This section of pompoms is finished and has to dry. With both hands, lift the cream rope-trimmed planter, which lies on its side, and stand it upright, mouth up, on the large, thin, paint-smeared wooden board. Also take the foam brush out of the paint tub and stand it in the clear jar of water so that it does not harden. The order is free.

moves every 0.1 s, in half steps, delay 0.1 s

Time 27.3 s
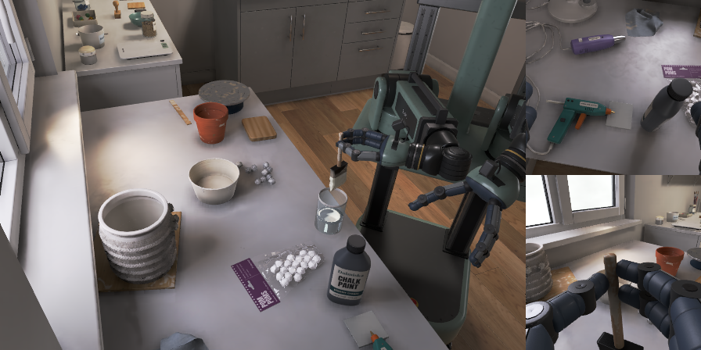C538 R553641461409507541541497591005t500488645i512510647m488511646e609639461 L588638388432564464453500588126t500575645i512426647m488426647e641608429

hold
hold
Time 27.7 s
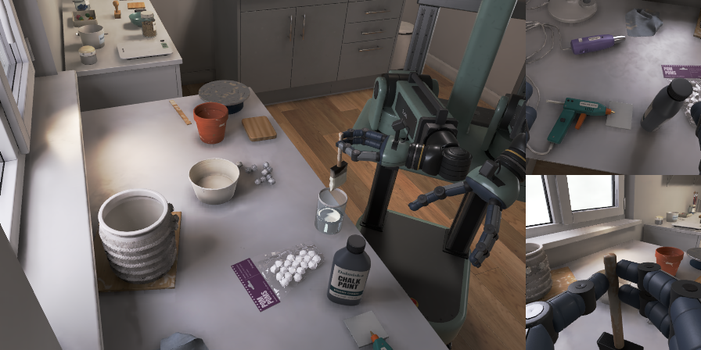C538 R553641461409507541541497591005t500488645i512510647m488511646e609639461 L588638388432564464453500588126t500575645i512426647m488426647e641608429

hold
hold
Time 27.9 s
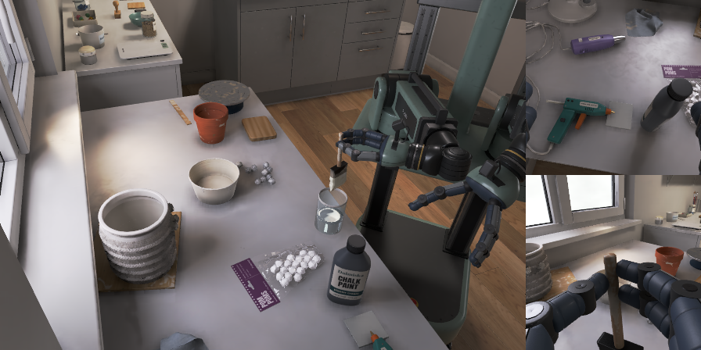C538 R553641461409507541541497591005t500488645i512510647m488511646e609639461 L588638388432564464453500588126t500575645i512426647m488426647e641608429

R494518500
R491538501499500497500
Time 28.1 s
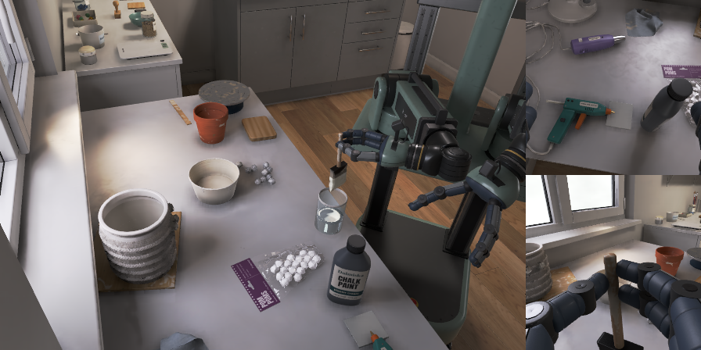C538 R552641461409507541541497591005t500488645i512510647m488511646e609639461 L588638388432564464453500588126t500575645i512426647m488426647e641608429

R489560501
R494574500499500497500
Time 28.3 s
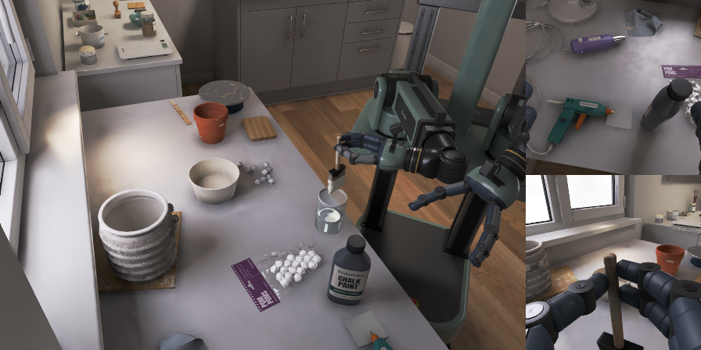C538 R551646461409508541541497591005t500488645i512510647m488511646e608642461 L588638388432564464453500588126t500575645i512426647m488426647e641608429

R496584501499500497500
R496588499499500496500
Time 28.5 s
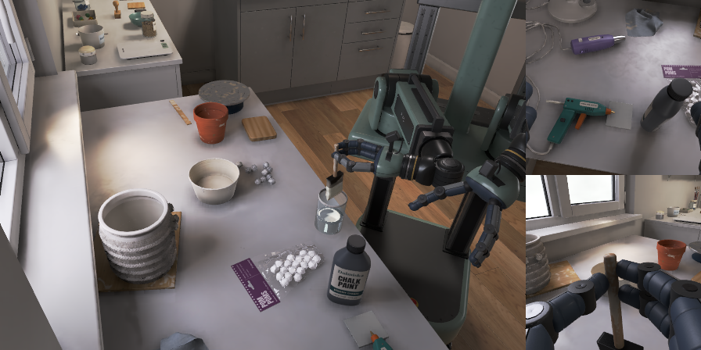C538 R551652461409508541541497591005t500488645i512510647m488511646e608647461 L588638388432564464453500588126t500575645i512426647m488426647e641608429

R496584501
R496578499499500496500
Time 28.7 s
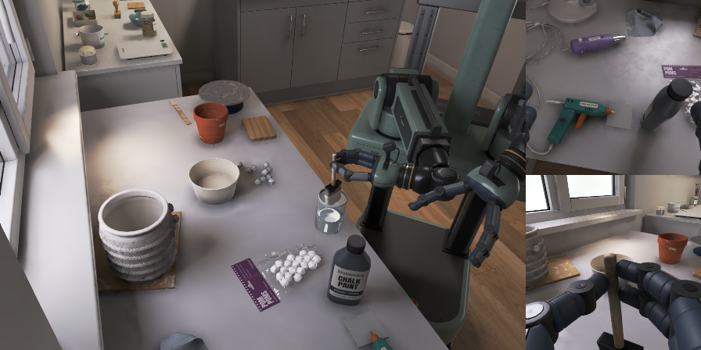C538 R551659461409509541541497591005t500488645i512510647m488511646e607652461 L588638388432564464453500588126t500575645i512426647m488426647e641608429

R497568501
R498558499
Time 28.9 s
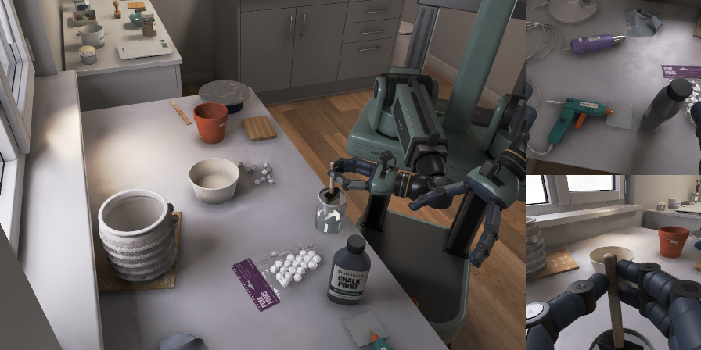C538 R550665461409510541541496591005t500488645i512510647m488511646e607656461 L588638388432564464453500588126t500575645i512426647m488426647e641608429

R497548501
R497540501501500496500
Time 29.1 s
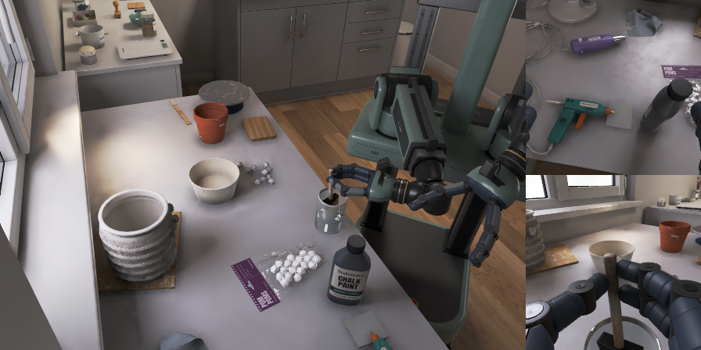C538 R550669461409510541541496591005t500488645i512510647m488511646e607660461 L588638388432564464453500588126t500575645i512426647m488426647e641608429

R499526502
hold
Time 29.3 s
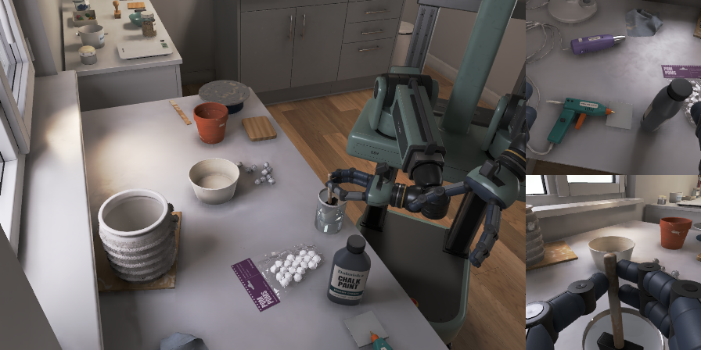C538 R550672461409511541541496591005t500488645i512510647m488511646e607662461 L588638388432564464453500588126t500575645i512426647m488426647e641608429

R500504500
R500500500498500499500
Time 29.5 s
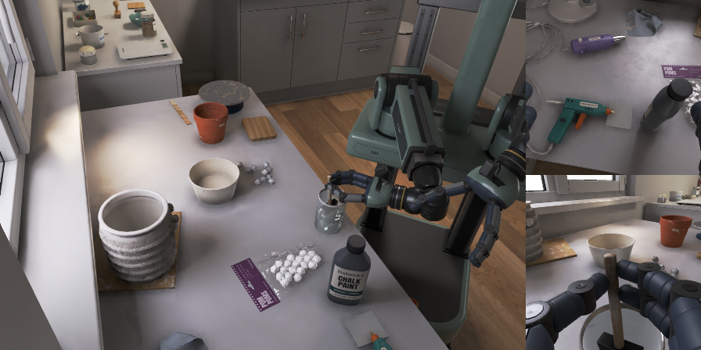C538 R550673461410511541541495591005t500488645i512510647m488511646e607662461 L588638388432564464453500588126t500575645i512426647m488426647e641608429

hold
hold
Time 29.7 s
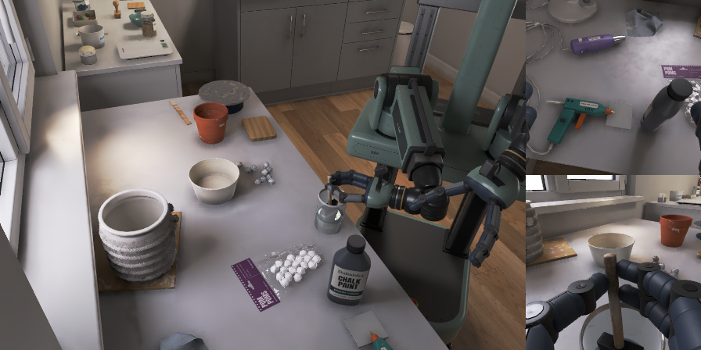C538 R550673461410511541541496591005t500488645i512510647m488511646e607662461 L588638388432564464453500588126t500575645i512426647m488426647e641608429

hold
hold
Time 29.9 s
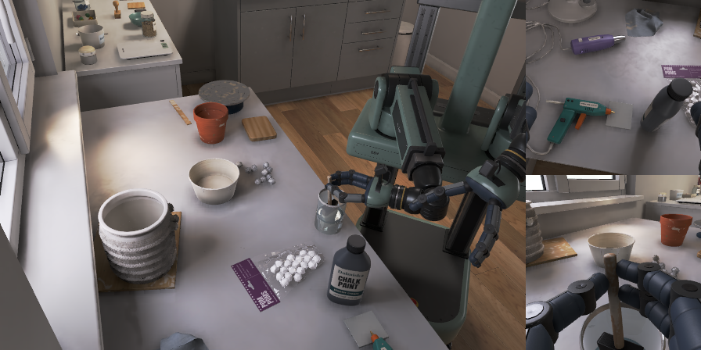C538 R550673461410511541541496591005t500488645i512510647m488511646e607662461 L588638388432564464453500588126t500575645i512426647m488426647e641608429

R500500500t500505498i500496499m500497499
R500502500t500501500i500499500m500499500
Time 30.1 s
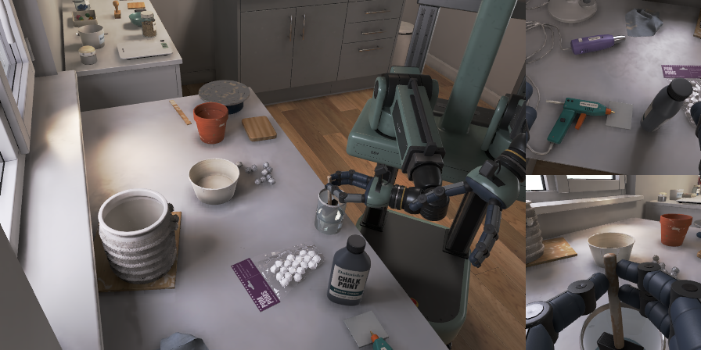C538 R550673461410511541541496591005t500488645i512510647m488511646e607662461 L588638388432564464453500588126t500575645i512426647m488426647e641608429

R503498497501498503500t500498500i500502500m500502500
R506490494501496504500t500496500i500504500m500504500
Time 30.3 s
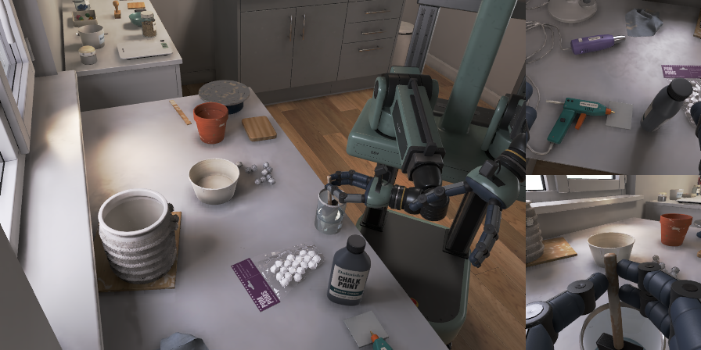C538 R550673461410511541541496591007t500487646i512511648m488511647e607662461 L588638388432564464453500588126t500575645i512426647m488426647e641608429

R514476488502494507500t500490499i500512499m500511499
R522460482501492509500t500479499i500521499m500521500
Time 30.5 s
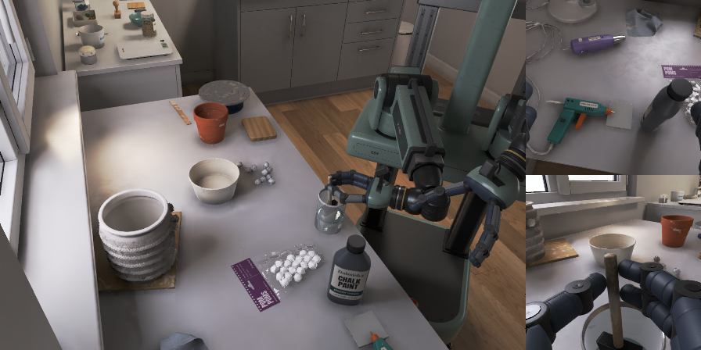C538 R551672460409510540540496592015t500483646i512515647m488515646e608662461 L588638388432564464453500588126t500575645i512426647m488426647e641608429

R536442472499490510500t500483500i500519499m500518500
R547430463496488507500
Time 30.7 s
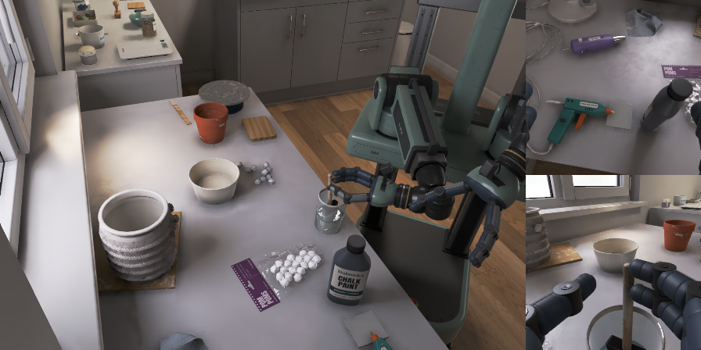C538 R553668459408507537537497593042t500469645i512528647m488529647e610660460 L588638388432564464453500588126t500575645i512426647m488426647e641608429

R551426457492488493500i500505500
R547432456488490477500
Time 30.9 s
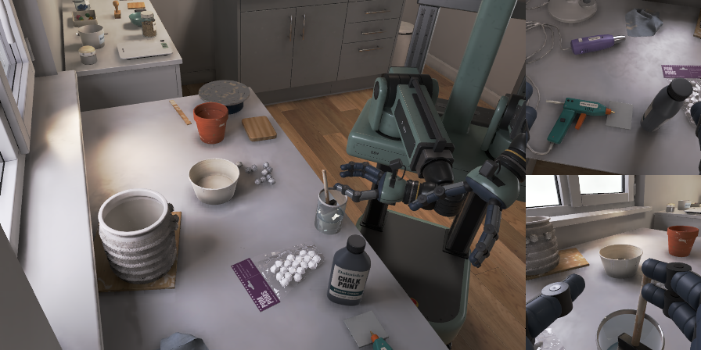C538 R556664456407507535535499594049t500467646i512532647m488532646e612658460 L588638388432564464453500588126t500575645i512426647m488426647e641608429

R537448461486494466500
R529464469485496462500
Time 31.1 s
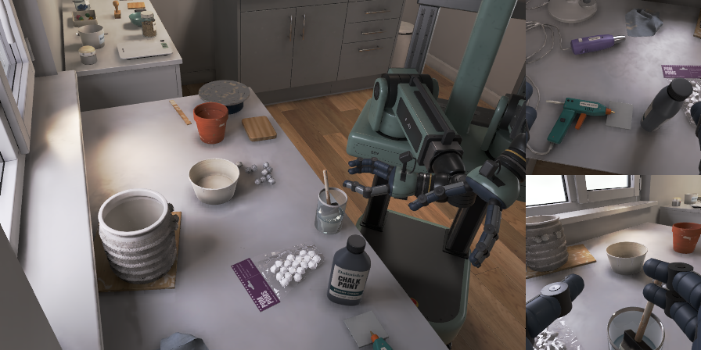C538 R561658452407517532532500595050t500466646i512533647m488533646e616647457 L588638388432564464453500588126t500575645i512426647m488426647e641608429

R520476475487498462500
R515484480489498463500
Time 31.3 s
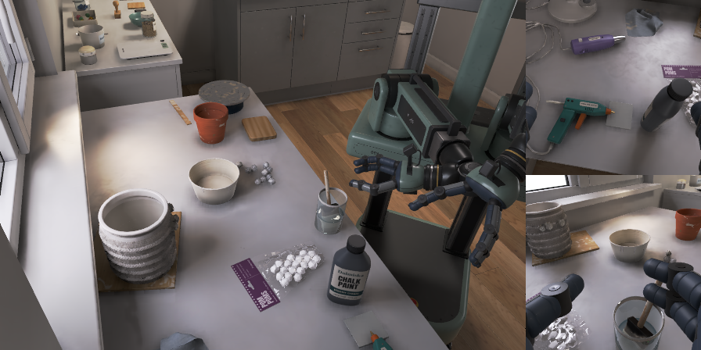C538 R562656450408525530532500595050t500466646i512533647m488533646e617644457 L588638388432564464453500588126t500575645i512426647m488426647e641608429

R512488481490498465500
R509490484491496470500
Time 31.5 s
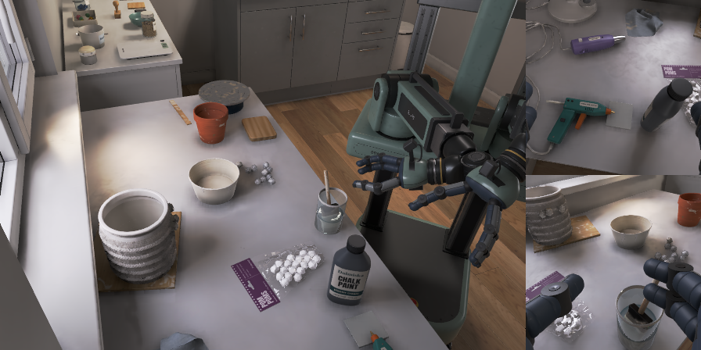C538 R564655448412538529531500595050t500466646i512533647m488533646e616635455 L588638388432564464453500588126t500575645i512426647m488426647e641608429

R508492488494498479500
hold
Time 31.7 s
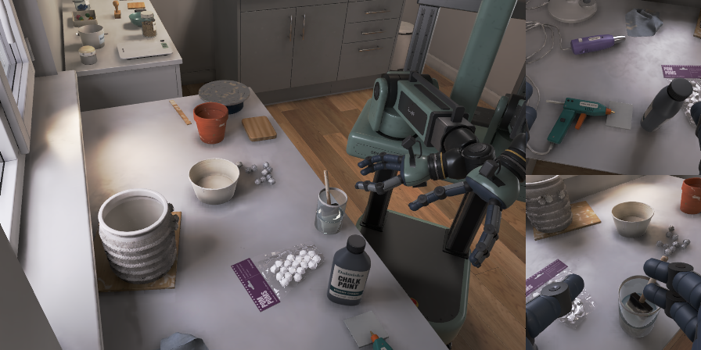C538 R565655447414544527530499595050t500466646i512533647m488533646e616633455 L588638388432564464453500588126t500575645i512426647m488426647e641608429

hold
hold
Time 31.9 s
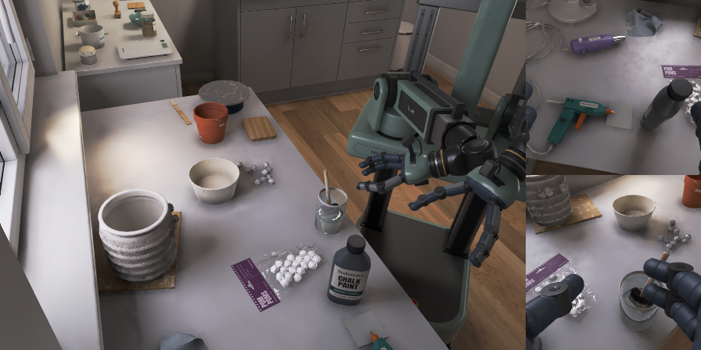C538 R565655446416546527530499595050t500466646i512533647m488533646e615631455 L588638388432564464453500588126t500575645i512426647m488426647e641608429

hold
hold
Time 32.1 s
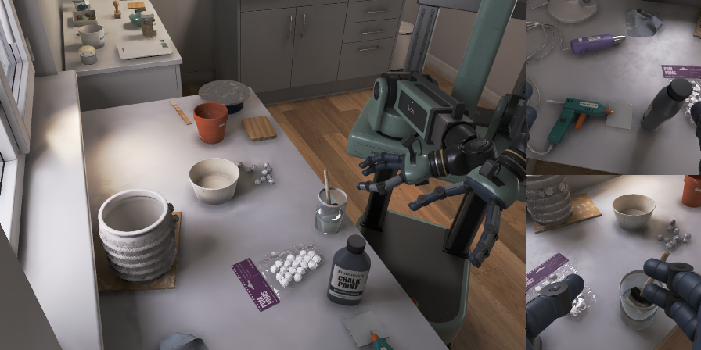C538 R565655446416547527530499595050t500466646i512533647m488533646e615631455 L588638388432564464453500588126t500575645i512426647m488426647e641608429

hold
hold
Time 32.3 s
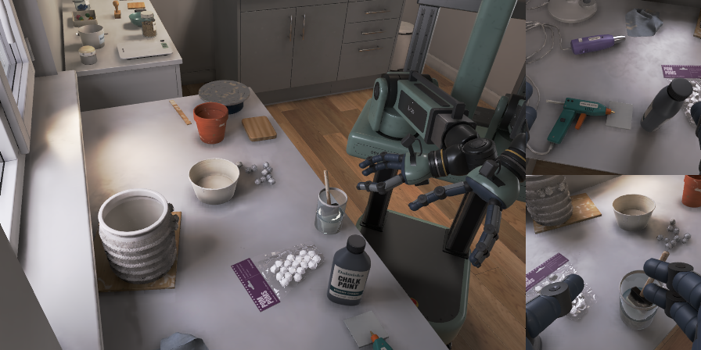C538 R565655446416546527530499595050t500466646i512533647m488533646e615631455 L588638388432564464453500588126t500575645i512426647m488426647e641608429

hold
hold
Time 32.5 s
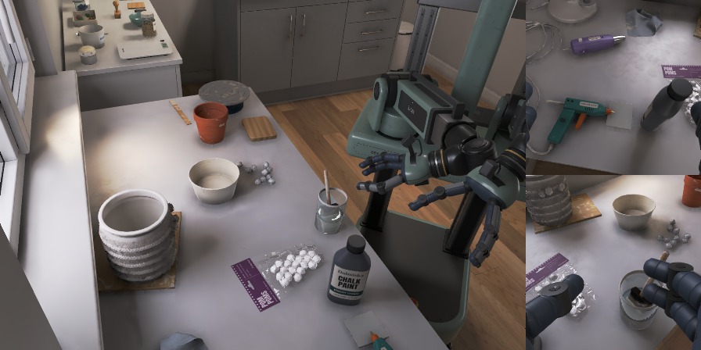C538 R565655446416546527530499595050t500466646i512533647m488533646e615631455 L588638388432564464453500588126t500575645i512426647m488426647e641608429

hold
hold
